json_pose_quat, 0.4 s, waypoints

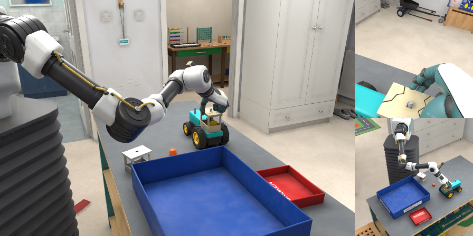R 536 -518 154, 31 31 -90, 70 -71 0, 54, tips 15 13 124, 23 82 125, 6 82 125, -10 40 61, -21 40 55. Base. Camera -520 -858 561, 85 39 -37, 41 -91 -2
{"arm": {"position": [0.536, -0.518, 0.154], "rotation": [0.085, -0.902, -0.369, -0.207], "gripper": 0.054, "thumb": [0.015, 0.013, 0.124], "index": [0.023, 0.082, 0.125], "middle": [0.006, 0.082, 0.125], "ring": [-0.010, 0.040, 0.061], "little": [-0.021, 0.040, 0.055]}, "base": [0.000, 0.000, 0.000]}

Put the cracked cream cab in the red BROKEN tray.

{"arm": {"position": [0.537, -0.519, 0.174], "gripper": 0.039, "thumb": [0.016, 0.030, 0.122], "index": [0.023, 0.072, 0.124], "middle": [0.006, 0.072, 0.123], "ring": [-0.010, 0.041, 0.058], "little": [-0.021, 0.040, 0.053]}}
